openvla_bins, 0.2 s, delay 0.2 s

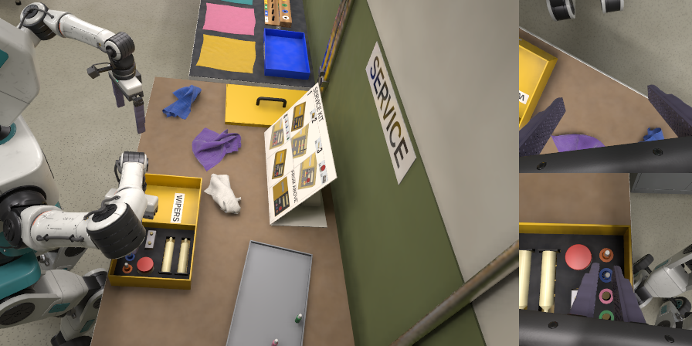R -362 207 1144, -17 89 43, -98 -18 -1, 20. L -413 -183 1314, -13 63 77, -61 -66 44, 128. Base. Camera 1131, 13 -63 -77

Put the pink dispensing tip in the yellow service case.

155 139 118 134 112 112 40 128 128 128 128 128 128 255 128 128 128
